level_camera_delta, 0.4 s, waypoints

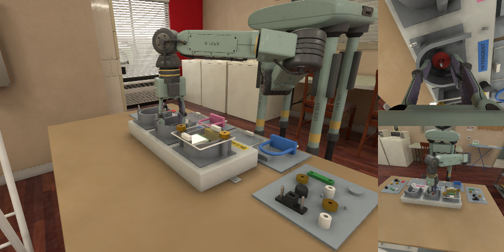R -61 227 645, -1 100 0, 95 1 32, 47. Base. Camera 309, -1 34 94, 100 3 0

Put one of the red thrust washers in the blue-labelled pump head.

R500495500500500500501
